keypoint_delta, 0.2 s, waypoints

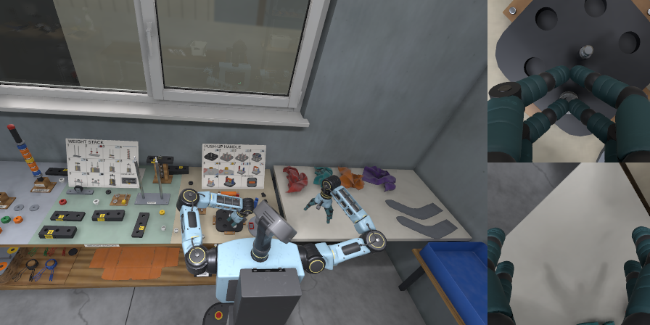R 508 1029 873, 0 100 -1, -81 1 59, 112, tips 19 -66 131, 19 66 131, -19 66 131, -19 -66 131. L 59 1190 904, -28 93 25, 66 0 75, 0, tips 19 8 130, 19 -7 129, -19 -7 129, -19 7 129. Base. Camera 1236, 7 64 77, 99 -10 0

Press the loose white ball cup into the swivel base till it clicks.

R500500500t500500500i500500500m500500500r500500500 L501510500504501505495501494t500503501i500495502m500496502r500505502 B500500500
